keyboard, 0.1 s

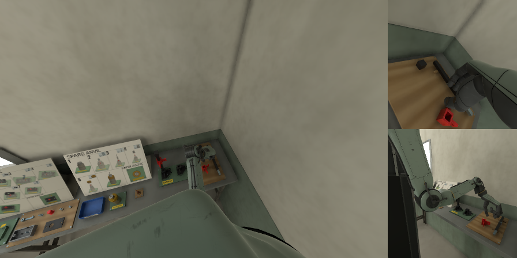R 90 832 464, 7 100 -2, 77 -4 64, 29, tips 20 32 149, 31 80 150, 8 80 150, -14 48 80. Base. Head 67 48. Camera 901, 0 74 67, 100 0 0

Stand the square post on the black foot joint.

> d10 w3 e4 j1
